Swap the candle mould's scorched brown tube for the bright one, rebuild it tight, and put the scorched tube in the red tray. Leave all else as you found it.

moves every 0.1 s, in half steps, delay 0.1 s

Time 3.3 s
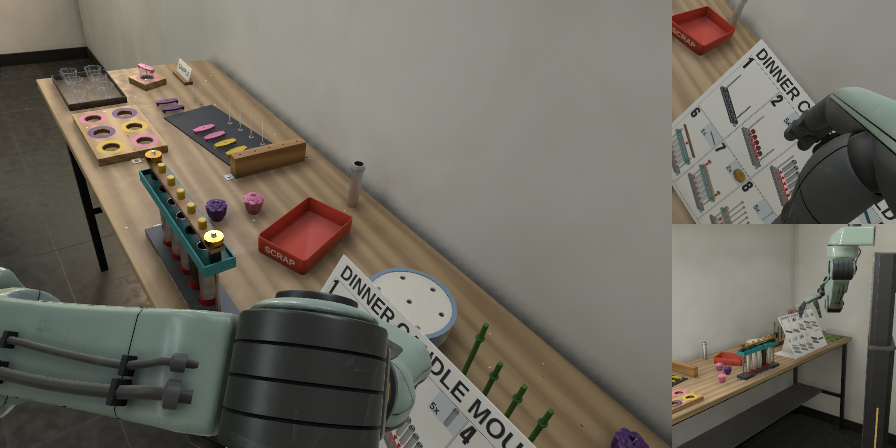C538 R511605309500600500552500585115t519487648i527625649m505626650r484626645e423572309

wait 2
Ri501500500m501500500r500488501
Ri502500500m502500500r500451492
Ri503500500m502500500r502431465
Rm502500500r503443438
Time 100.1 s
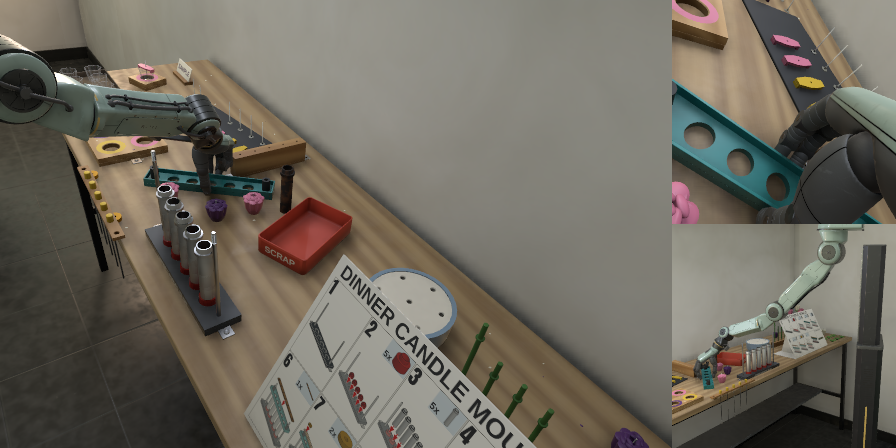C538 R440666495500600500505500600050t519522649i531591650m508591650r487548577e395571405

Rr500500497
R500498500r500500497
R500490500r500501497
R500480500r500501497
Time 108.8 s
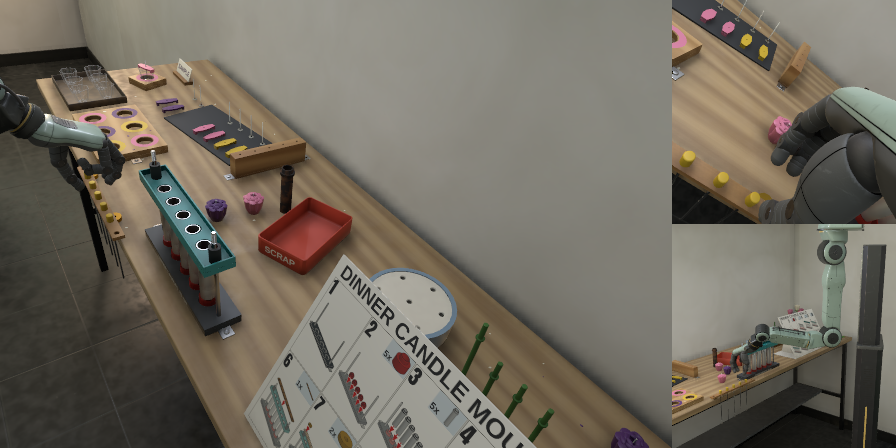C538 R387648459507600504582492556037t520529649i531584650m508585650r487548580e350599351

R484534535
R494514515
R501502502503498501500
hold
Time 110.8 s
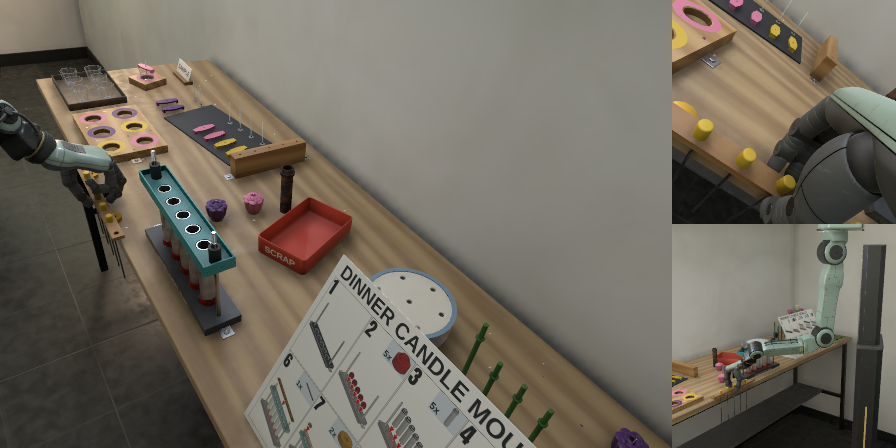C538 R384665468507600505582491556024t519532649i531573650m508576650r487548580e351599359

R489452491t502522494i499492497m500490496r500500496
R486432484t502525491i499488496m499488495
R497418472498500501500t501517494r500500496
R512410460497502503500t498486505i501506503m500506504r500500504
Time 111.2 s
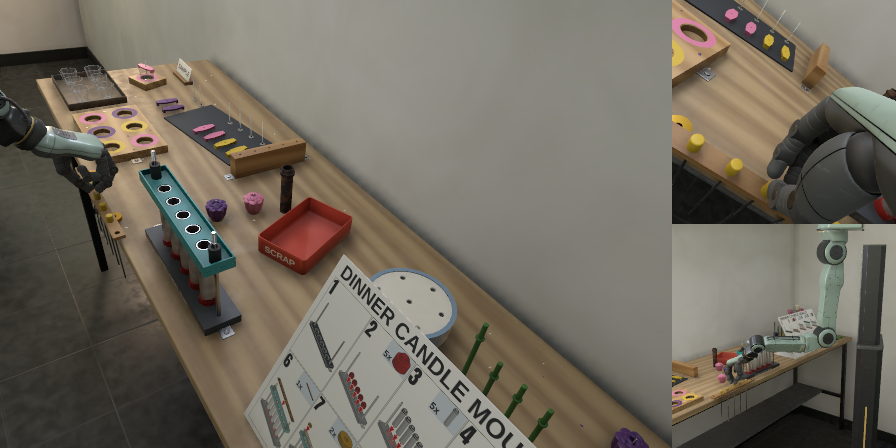C538 R382654466507600505582491556000t521552644i530566647m508566646r487548576e350599356

R529410453497502505500t499488506i501503503m501504505
R539416447496502506500t499493504i501500502m501501503
R546416449t500503501i500495500m500496500
R551418449497502503500t500506500i500494500m500495500
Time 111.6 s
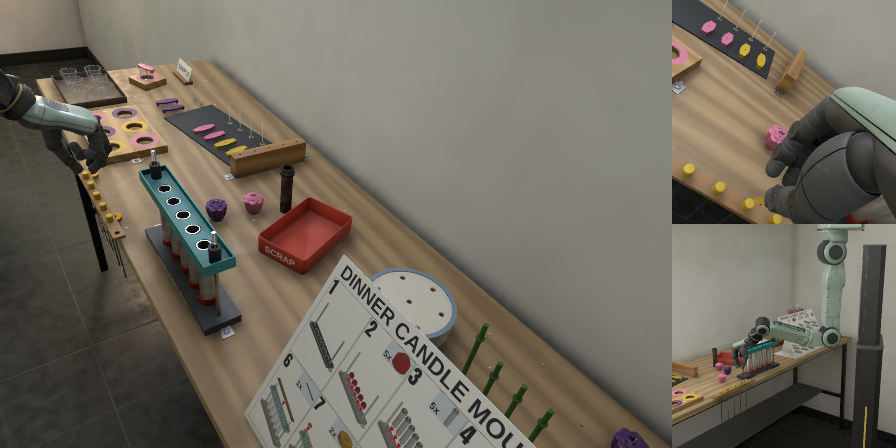C538 R387635456504600504583494556007t519542649i531568650m508568650r487548580e350599350

R556420452t500505500i500495500m500495500
R559420455496500501500t500505500m500497500
R561420456t501509497i499494498m500496498r500500498
R564420458t502519493i497490496m499491495r500500496
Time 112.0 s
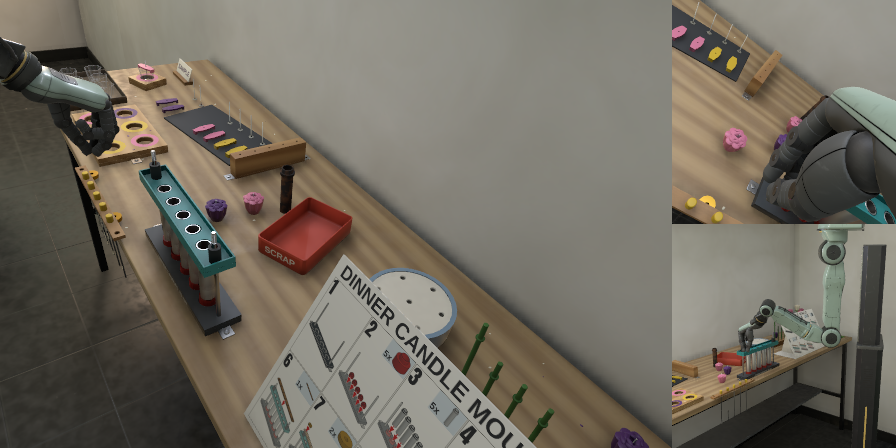C538 R399617445502600503583497555000t520548649i531562650m508562650r487548580e350599350

R566422457i497491497m499491496
R566422457t501511496i498494498m499494498r500500496
R566422457t500503499i500498499m500499500r500500497
R566426457t500500499i500500499m500501500r500500497
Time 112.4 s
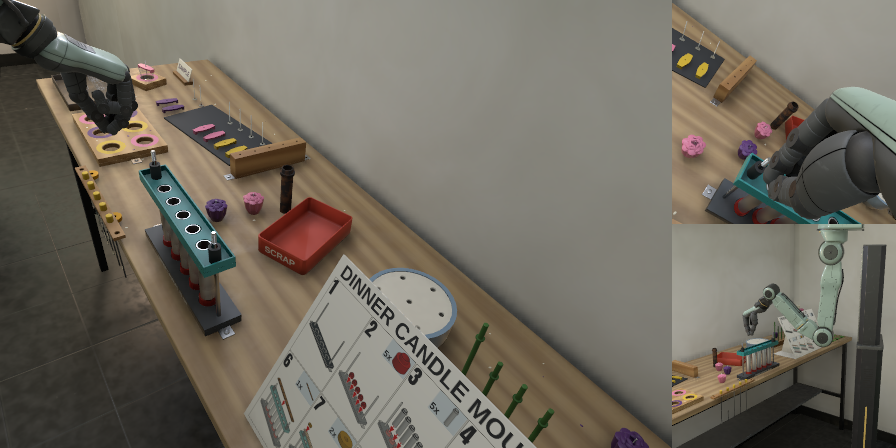C538 R413599435502600502583497556000t519551648i530561650m508561649r487548576e355599358

R572434457499498498500r500501497
R580446455501498497500t500502499m500499499r500501499
R588468454503500495500
R587488457502500493500
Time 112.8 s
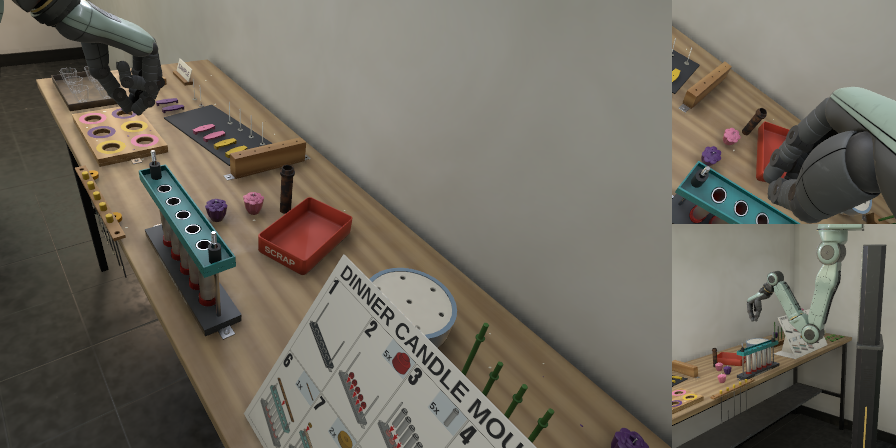C538 R429585426503600503582496556000t519550648i531562650m508562649r487549572e367596366

R567498467502500493500i500498500
R542502480503500495500
R518500492
Rt500503500i499498499m500498500
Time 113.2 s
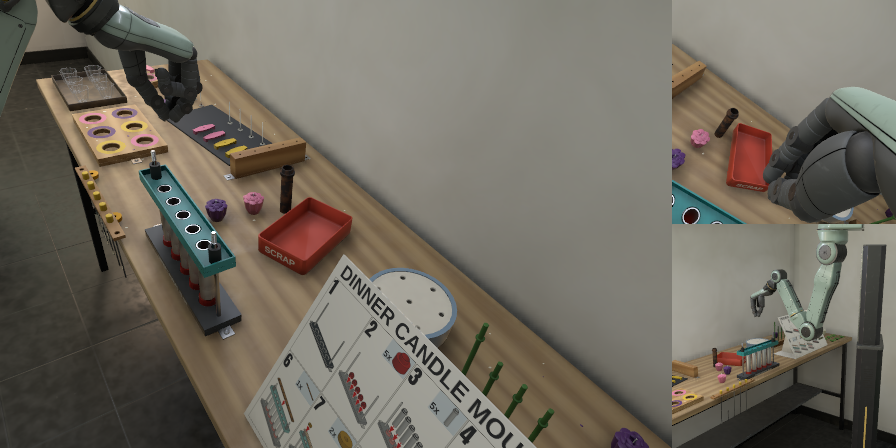C538 R444583418506600505582492557000t519550648i531562650m508562649r487549572e373595365

R501500502
hold
R496504501m500499499r500500501
R480516511t500497500i500504501m500505500r500500502
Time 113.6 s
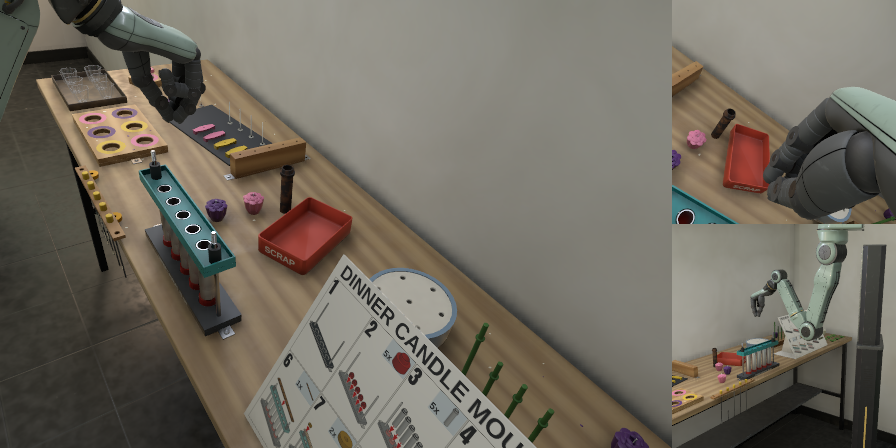C538 R445583418507600505582491556000t519550649i531561650m508561650r487549572e373595365

R461532523t500486501i502514501m500515501r500499505
R444548535t500478500i501520500m500518500r500499506
R432558542i500519500m500517500
R428562545i499510500
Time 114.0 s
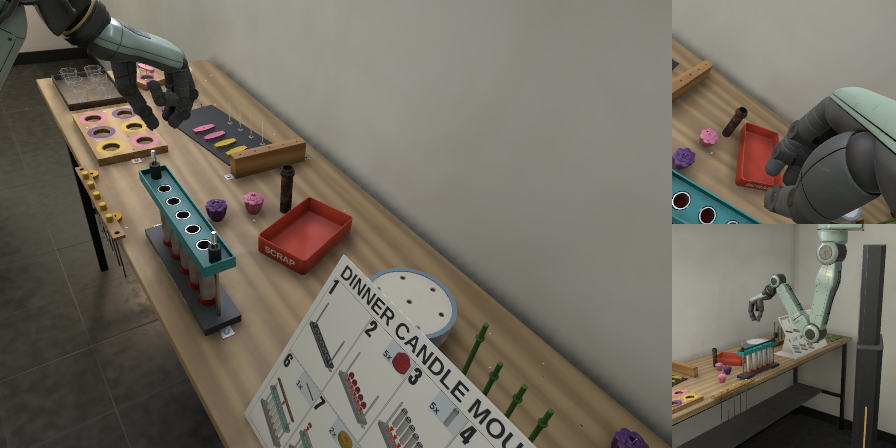C538 R437590423507600505582491556018t519537649i532574650m508575650r487548578e365597362

R430564544i499504500
R430564544
R431564546502498499500
R433564545
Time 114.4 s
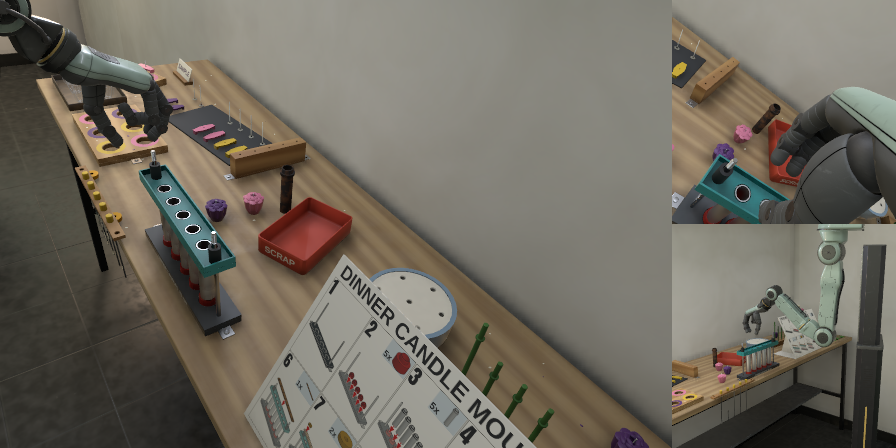C538 R421604433507600505582491556038t519528648i531585650m508584650r487548579e352599353

R435566547
R440570547
R444572548
R447574549
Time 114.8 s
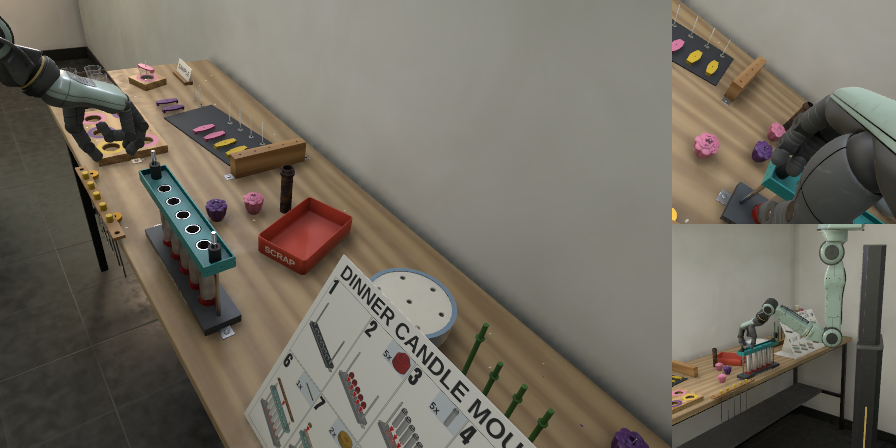C538 R407619443508600505582490557038t519528648i531585650m508585650r487548579e349599347

R449576551
R452576552
R452576552
R453576549
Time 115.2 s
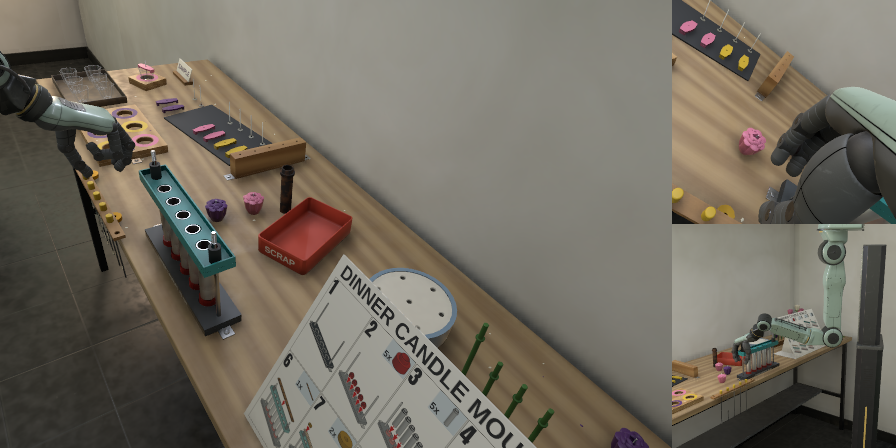C538 R395636454508600505582490557038t519528648i531585650m508585650r487548579e350599348

R455574549501500502500
R461564542
R471548533
R484524516
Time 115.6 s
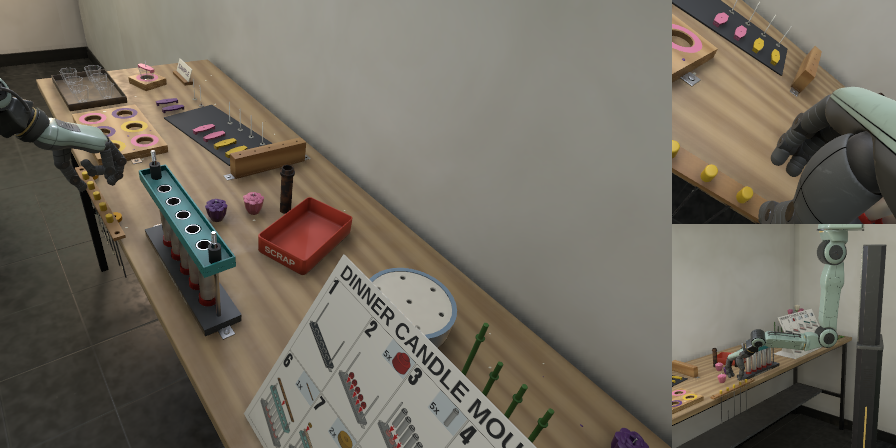C538 R385652465508600505582491557038t519528648i531585650m508585650r487548579e351599356

R495506504
hold
hold
hold
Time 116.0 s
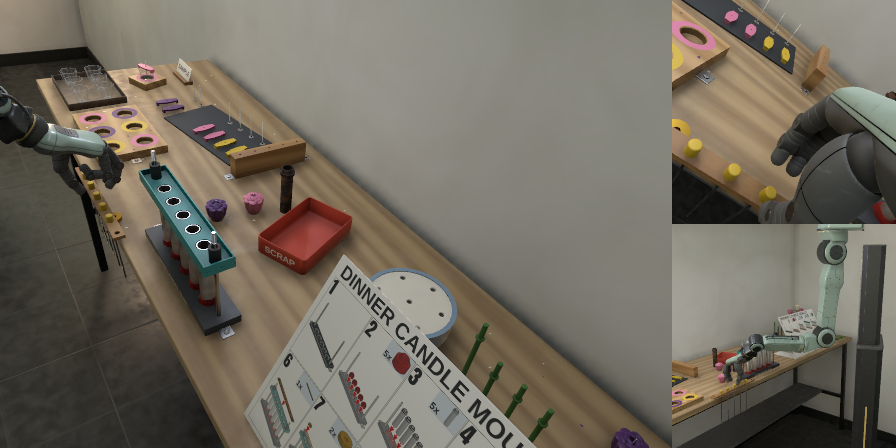C538 R383656467507600505582491557038t519528648i531585650m508585650r487548579e351599357

R500512500
R502524499
R502530499500498500500
R502532499t500502501i500497500m500498500
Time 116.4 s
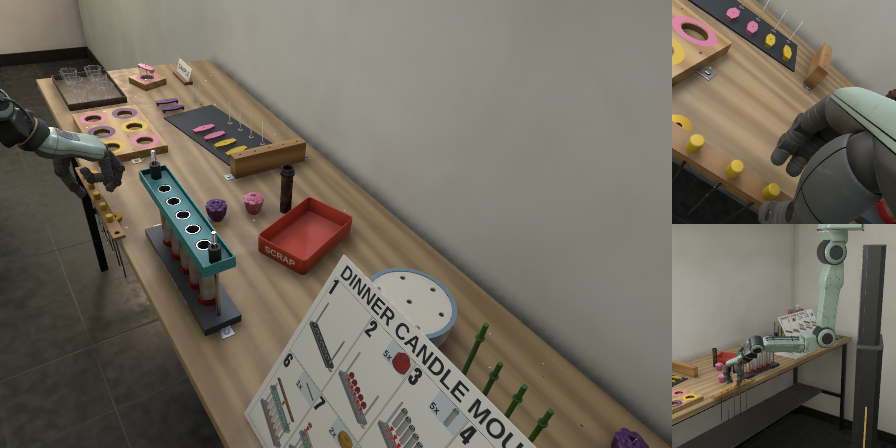C538 R383658467507600505582491557038t519528648i531585650m508585650r487548579e351599357

R503528501500500500500t500505501i500494500m500494500
R503522501t500506500i500494500
R500512500t500507500i500493500m500494500
Rt500506500i500494500m500494500
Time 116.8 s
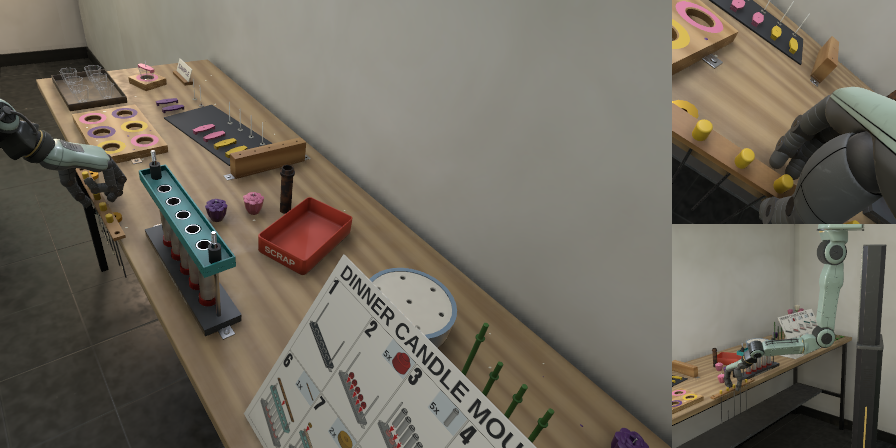C538 R384665467507600505581491557029t519532649i531580650m508580650r487548579e351599358

Rt500505500i500493500m500494500
Rt500502499i500498499m500499499
Rt501512497i499495498m500496498r500500499
Rt502522493i499491497m499492496r500500496
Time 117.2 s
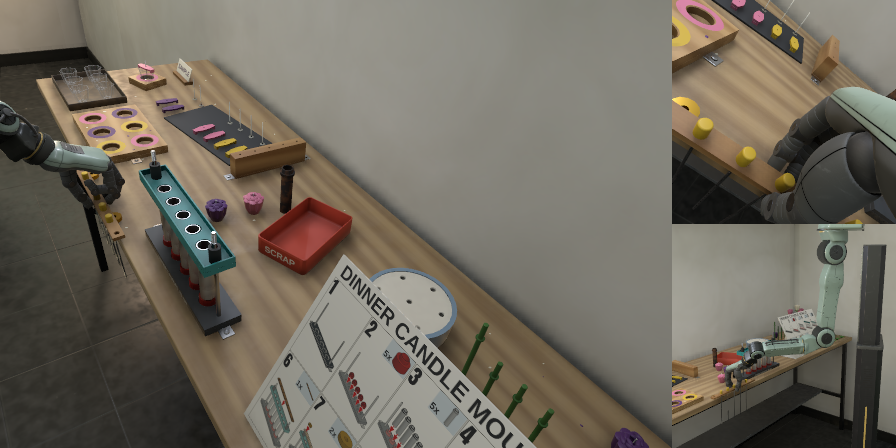C538 R383665467507600505581491557021t519534650i531574651m508575650r487548579e351599358

Rt503527491i498487496m499488495
Rr500500496
Ri498486495m500487495r500500497
R500496500r500500497
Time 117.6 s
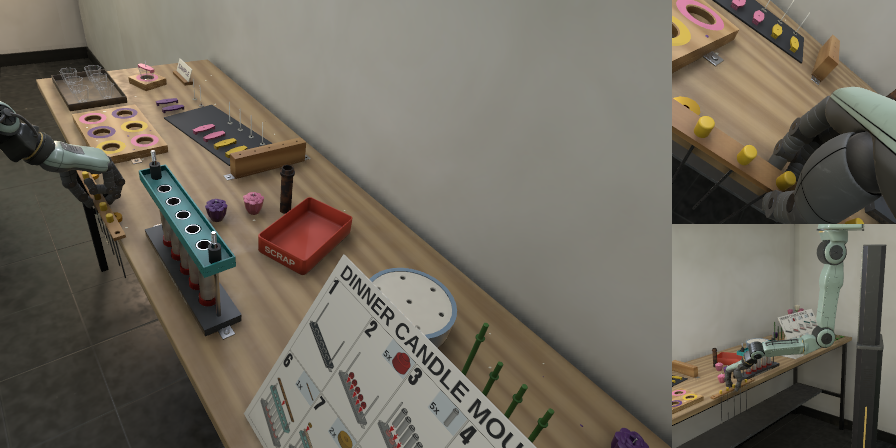C538 R383665467507600505581491557018t520537649i531575650m508575650r487548575e351599358

R501486502m499488495r500501497
R500476500
R500472500t503526491r500501497
R500474500
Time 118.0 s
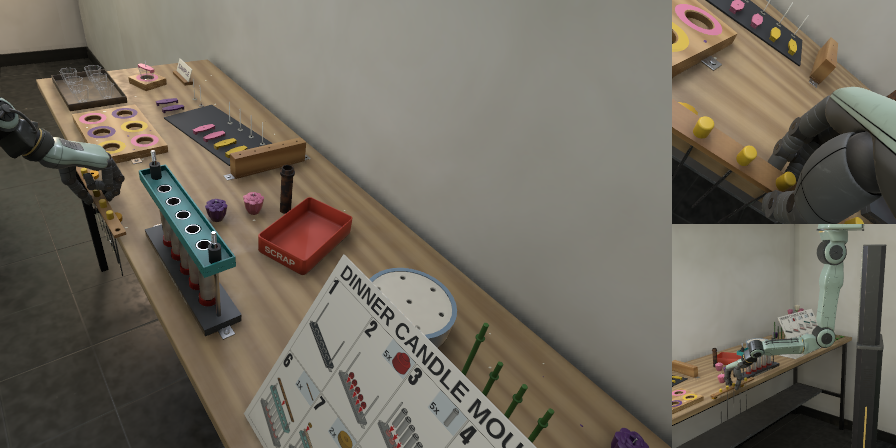C538 R384662467507600505581491557018t520537649i531574650m508575650r487549571e351599358

R500482500r500501497
hold
hold
Rr499501499
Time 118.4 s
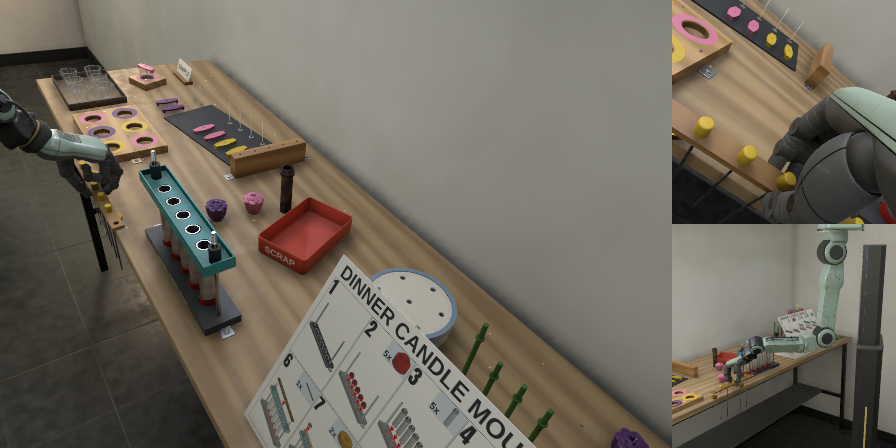C538 R384658467507600505581491557018t520537649i531574650m508575650r487550568e351599358

hold
R499496498
R494480496
R491460490
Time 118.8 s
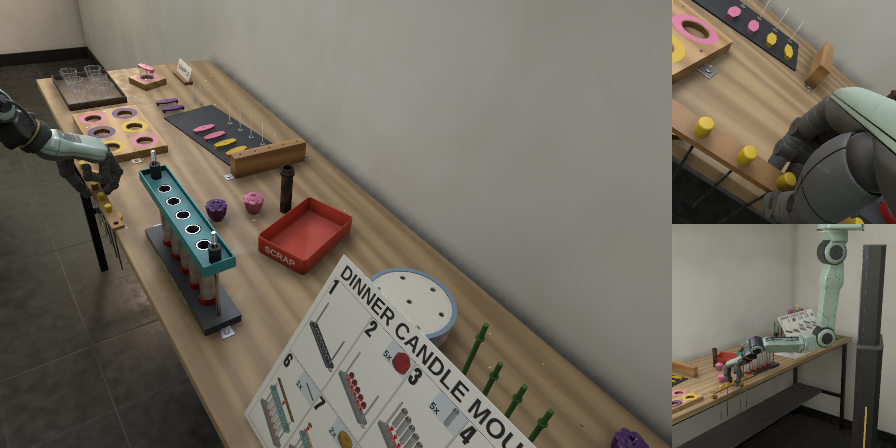C538 R384658467507600505581491557018t520537649i531574650m508575650r486551567e351599357

R492436477
R501416464499500503500
R518410454497500503500
R536414444
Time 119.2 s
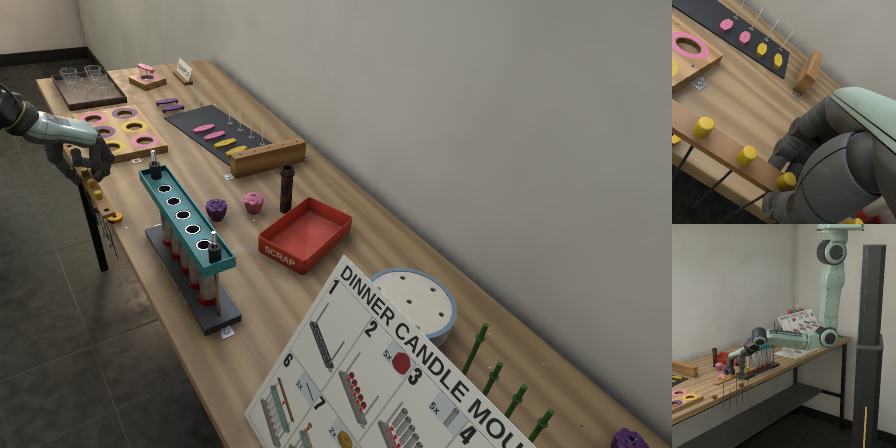C538 R382645462507600505581492557018t520537649i531574650m508575650r486551567e350599353

R546416443497502503500
R549418446
R555418450498500501500
R560420451
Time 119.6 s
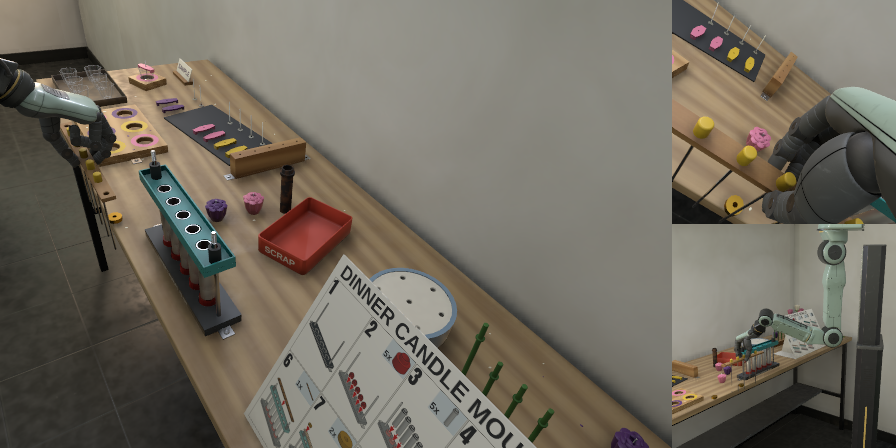C538 R391626450504600504582494557018t520537649i531574650m508575650r486551567e350599348

R563420454
R564420458
R565420460497498499500
R566420459
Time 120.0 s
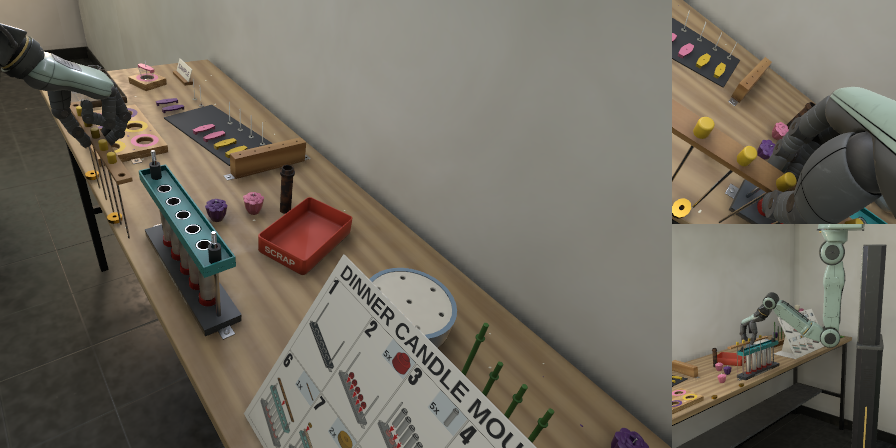C538 R405608440504600504582494557018t520537649i531574650m508575650r486551567e350599351

R566420457
R568422456
R574432456
R582444456501500497500
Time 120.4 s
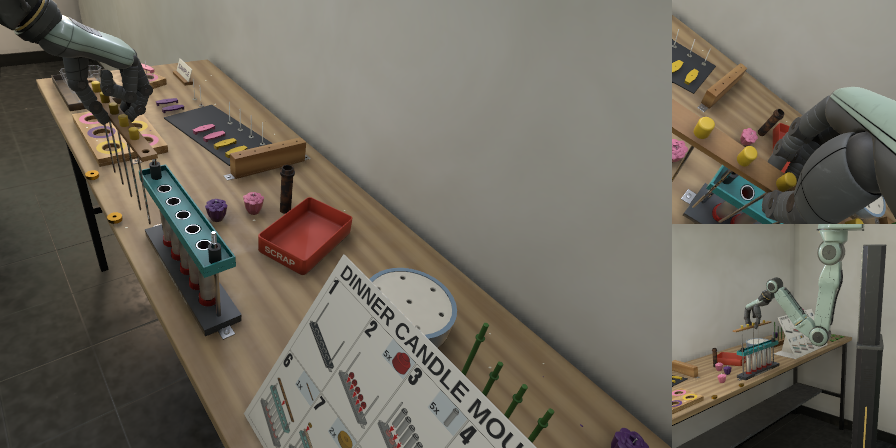C538 R419591430504600503581494558018t520537649i531574650m508575650r486551567e359598361

R589466458501502497500
R590486460501504497500
R572496468501504496500
R546500480
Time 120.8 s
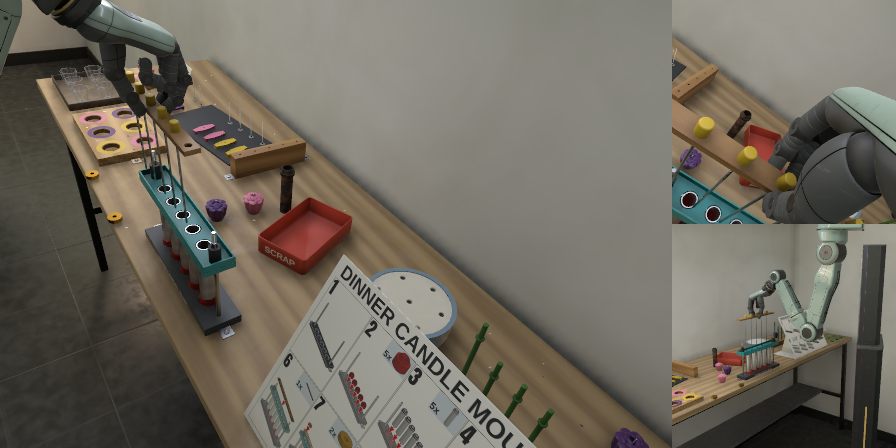C538 R439583421505600505582493557018t520537649i531574650m508575650r486551567e371596366

R520500491
hold
hold
hold
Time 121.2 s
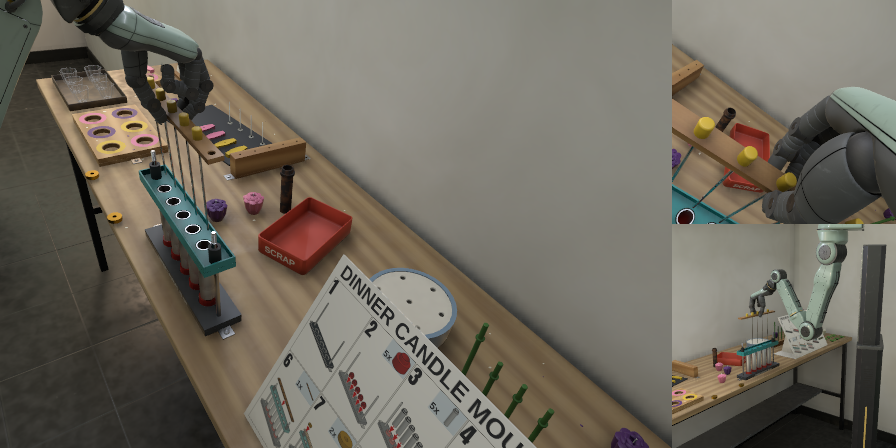C538 R445583418507600505582492557018t520537649i531574650m508575650r486551567e374595365

hold
R500508500498502501500
R498518501497502503500
R499532503497502503500
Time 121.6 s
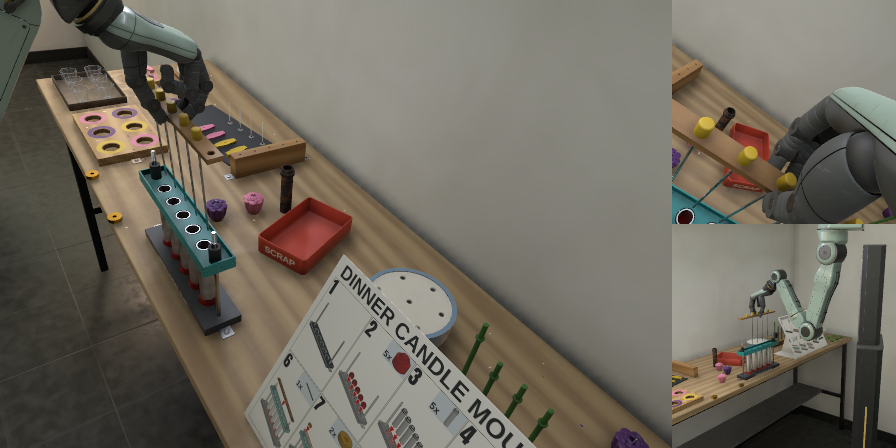C538 R445584418507600504582492556018t520537649i531574650m508575650r486551567e373595365

R498546501496502501500
R500560500
R500568500
R499572498
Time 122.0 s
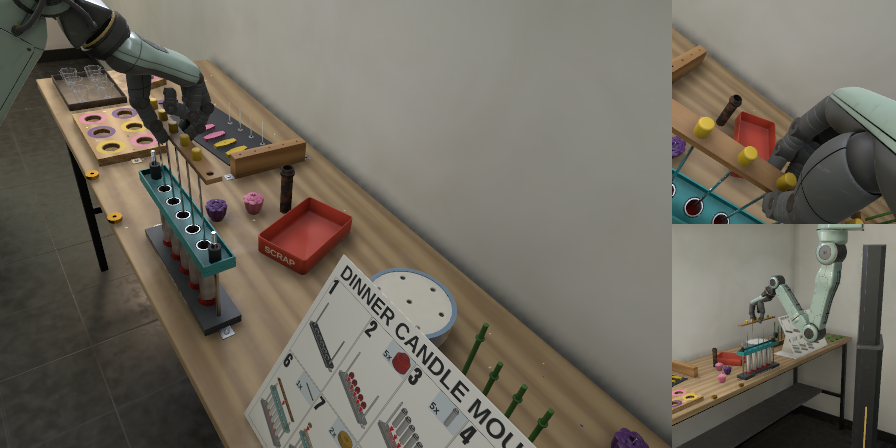C538 R445594419505600501583495555018t520537649i531574650m508575650r486551567e367597362

R499570498
R500564500
R500554500
R500540500
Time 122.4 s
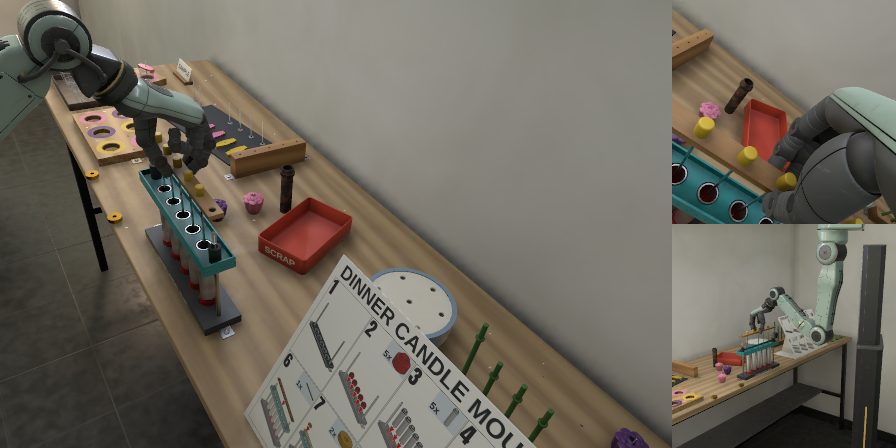C538 R445610419505600501583495555018t520537649i531574650m508575650r486551567e359598356

R497528499
R500522500
R500524500
R500524500
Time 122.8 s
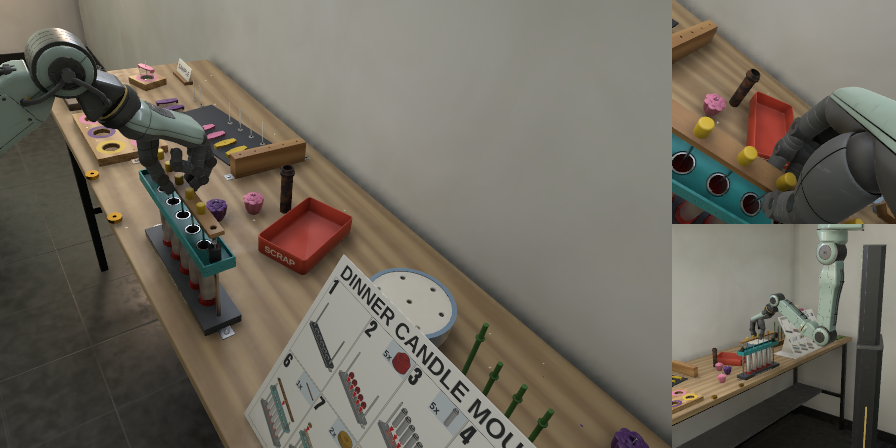C538 R445617419505600501583495555018t519537649i531574650m508575650r486551567e355599354

R500522500
R500520500
R500518500t503520494i498490497m500491497
R500512500t501507498i499497499m500497499
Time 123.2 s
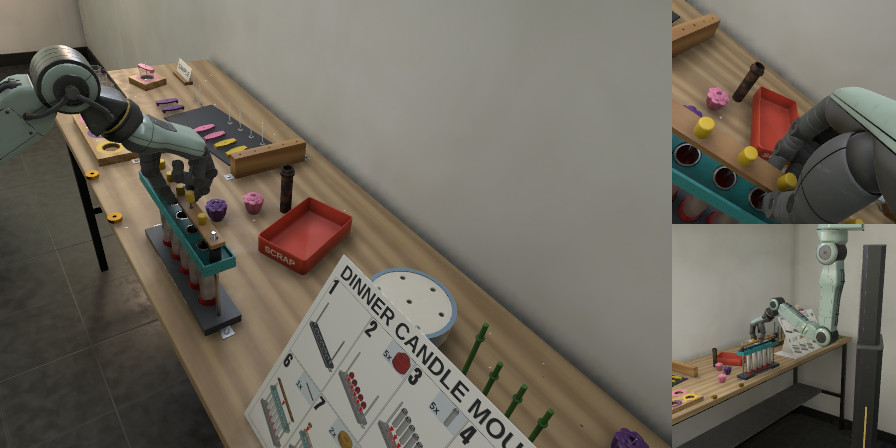C538 R445622418505600501583495555018t519537649i531574650m508575650r486551567e353599353

Rt500499500i500501500m500501500
hold
Ri500501500m500501500
Rt500500499i500501500
Rt500498500i500503500m500503500
Rt500494500i500506500m500507500r500499504
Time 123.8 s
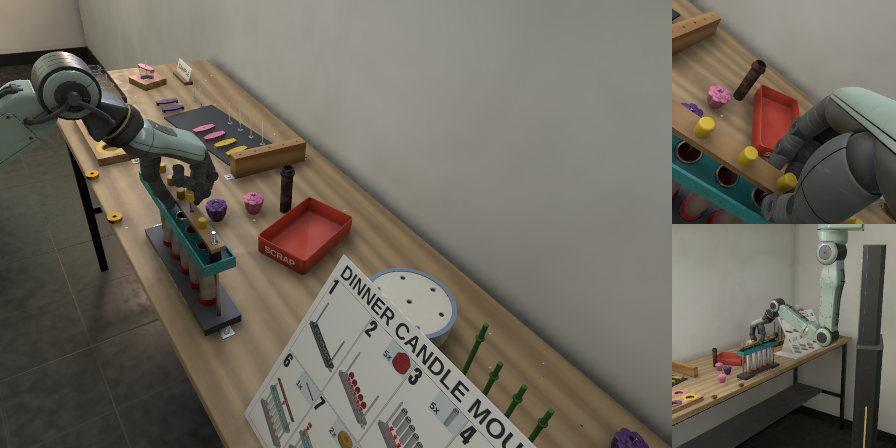C538 R445624418505600501583495555023t519535649i531576650m508577650r486551567e353599352

Rt500491500i500509500m500509500r500499506
Rt500494500r501499506
Rr501499506
Rr500499506
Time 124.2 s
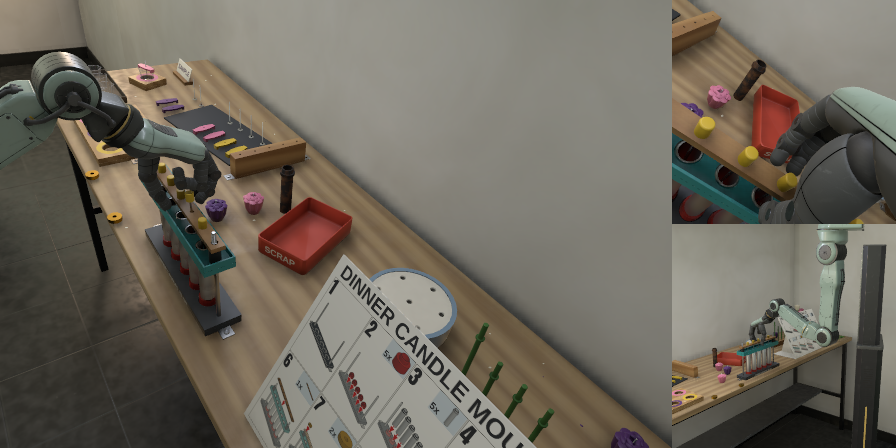C538 R445624418505600501583495555039t519527649i531585650m508585650r486550573e353599352

Rr500499505
Rr500499503
hold
hold
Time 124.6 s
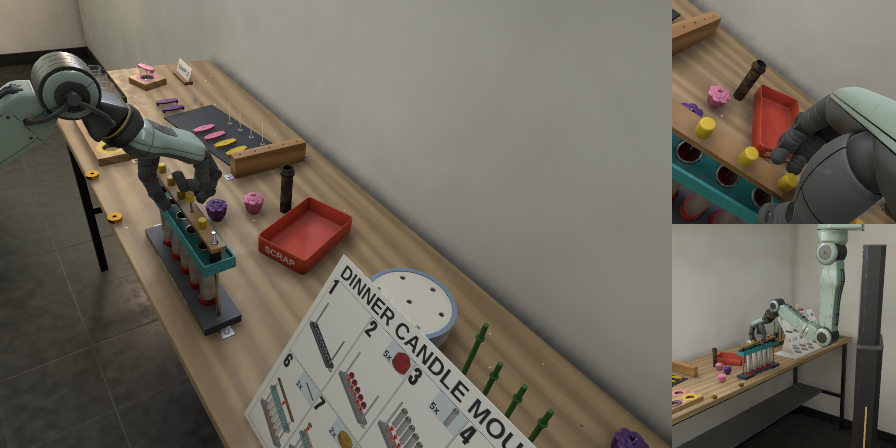C538 R445624418506600501583495555041t519526649i531586650m508586650r487548579e353599352

R500478500r500500501
R497456503t500499500i500501500m500501500
R489450516t500498500i500502500m500502500
R475452533
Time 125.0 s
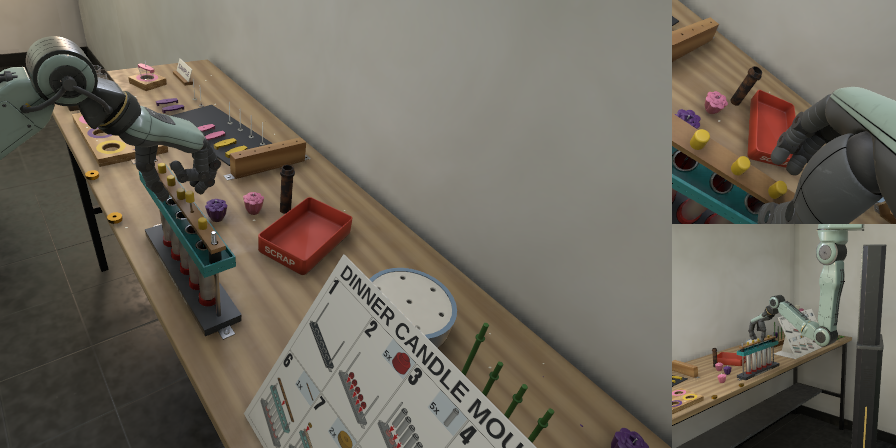C538 R444617419506600501583494555042t519526649i531586650m508587650r487548580e354599353

R456462559501498502500
R442476578
R435486585500498500500
R432496586
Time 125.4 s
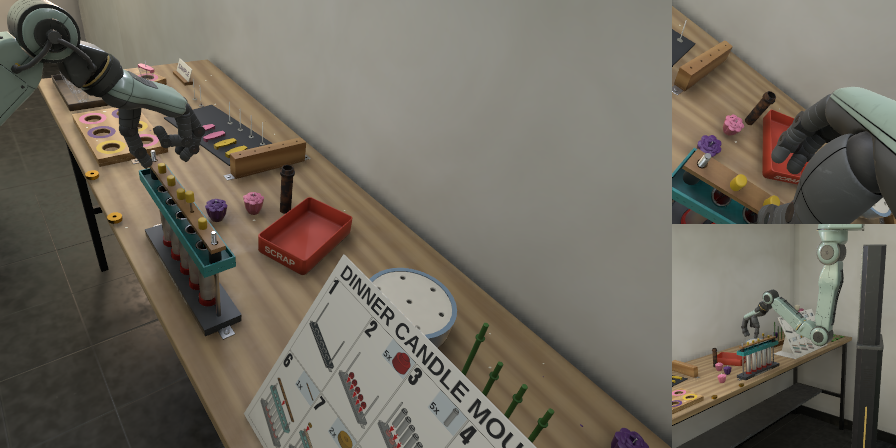C538 R434610433505600502583495556044t519525649i531588650m508588650r487548580e357599357

R433510585
R435522583
R435536578501498502500
R437544576
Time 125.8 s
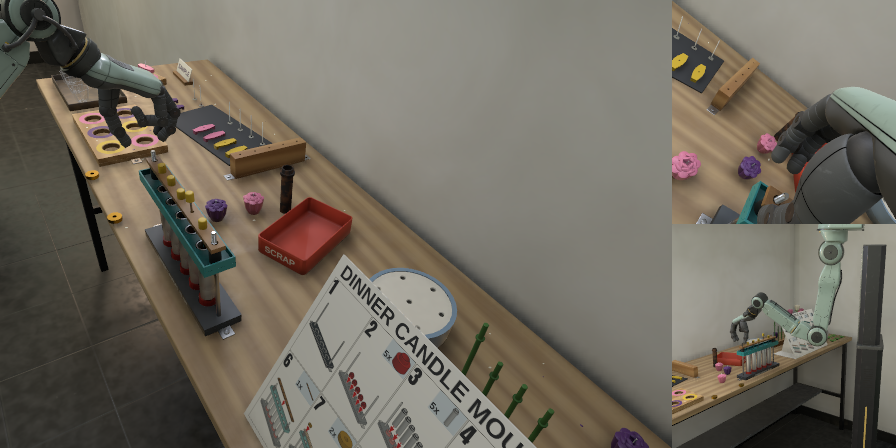C538 R419613452506600501583495556044t519525649i531588650m508588650r487548580e357598363

R435550570501498504500
R433556564
R433560560
R434562556501500502500
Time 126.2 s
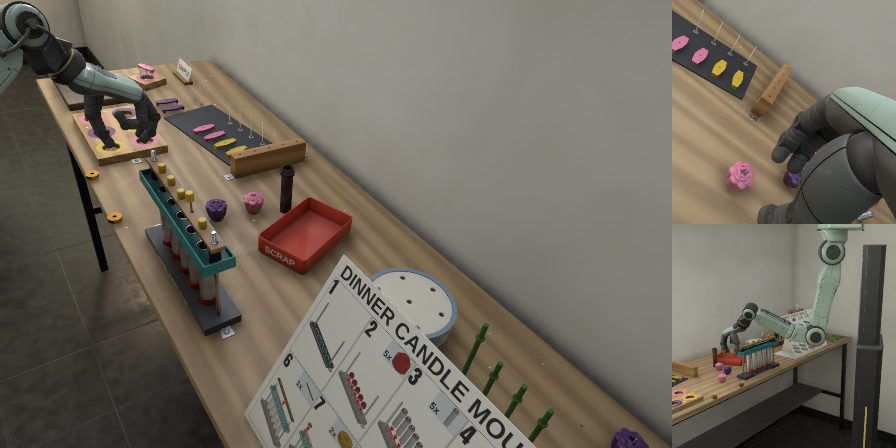C538 R404625467504600501582496557044t519524649i531588650m508588650r487548580e356597367

R433566554501500504500
R432568554501500504500
R433566554
R433566554501500502500
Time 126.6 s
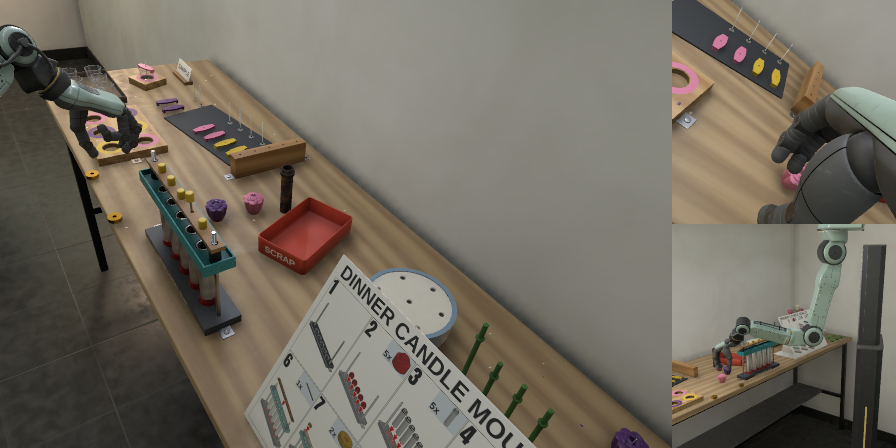C538 R388640479503600501582498557044t519524649i531588650m508588650r487548580e354596373

R433566554499500504500
R435564551
R445554544
R458540533501500502500
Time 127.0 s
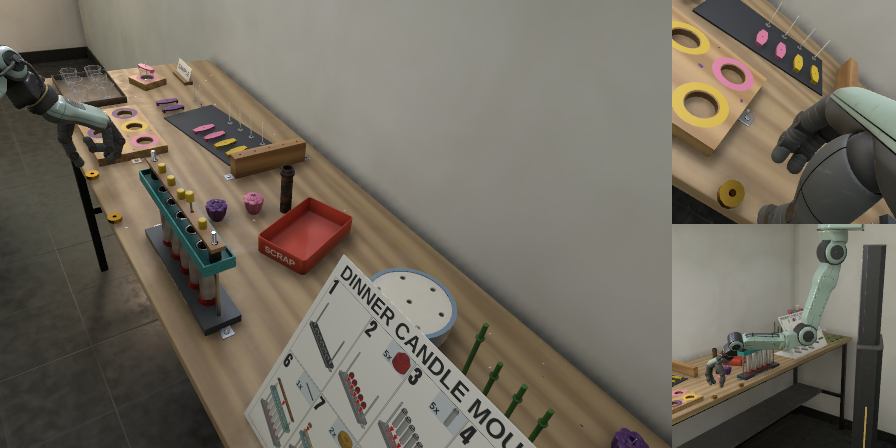C538 R374655491501600500582499557044t519524649i531588650m508588650r487548580e351594383

R477520518
hold
R501500497
hold
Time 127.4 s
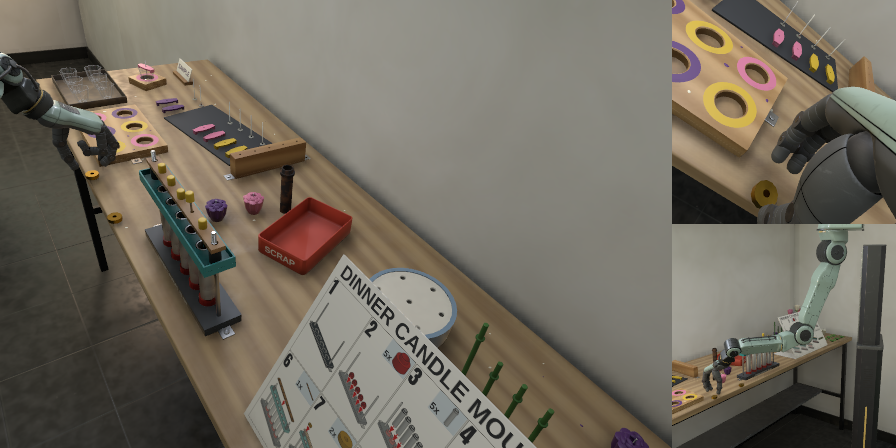C538 R369658494501600500583500557044t519524649i531588650m508588650r487548580e349592388

hold
hold
R501516502
R501532502t501503500i500498500m500498500
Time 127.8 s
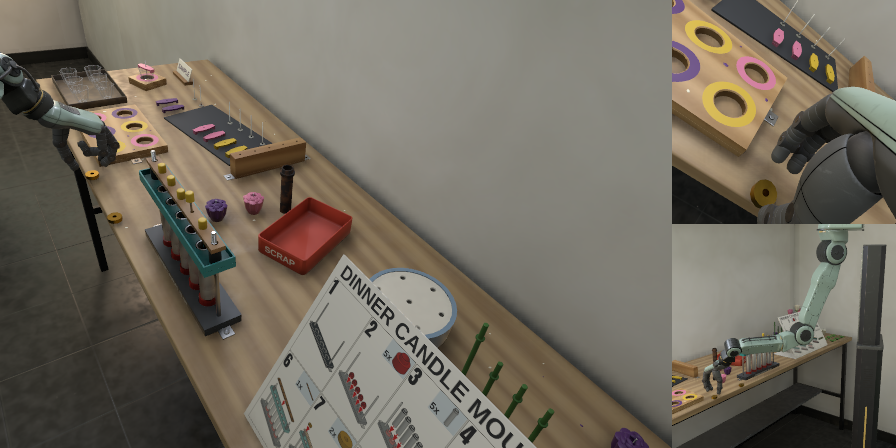C538 R369659494500600500582500557044t519524649i531588650m508588650r487548580e349592388

R500536500t501506500i500494500m500494500
R500532500
R500518500t500505500i500494500m500494500
Rt500504500i500494500m500494500
